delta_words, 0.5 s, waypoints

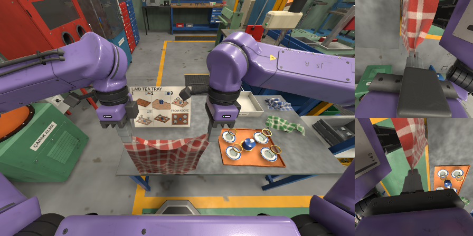R 105 308 185, 0 97 -25, 0 25 97, 2. L -149 308 184, 0 97 -26, 0 -26 -97, 3. Base. Head 0 50. Camera 1542, 0 77 64, 100 0 0

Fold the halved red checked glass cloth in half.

R right 4 down 30 near 18 tipnear 3 close 2 L left 4 down 30 near 18 tipnear 3 close 1 B500500500
